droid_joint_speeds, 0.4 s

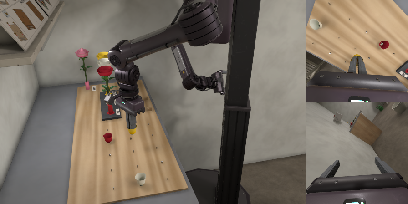R joints 37 14 -142 82 -79 14 -167, -102 -290 884, -82 -55 -18, -21 57 -79, 110. L joints 90 98 -116 119 -67 -13 -18, 291 421 996, 0 0 -100, 80 -60 0, 5. Torso joints 902. Base. Camera 13 1258 1552, 20 -86 -46, -98 -21 -4

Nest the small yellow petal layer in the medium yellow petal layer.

[0.00, 0.00, 0.00, 0.00, 0.00, 0.00, 0.00, 0.00, 0.09, -0.54, 0.26, 0.31, -0.36, 0.10, 0.89, 0.92, 0.000, 0.000, 0.000, 0.000]
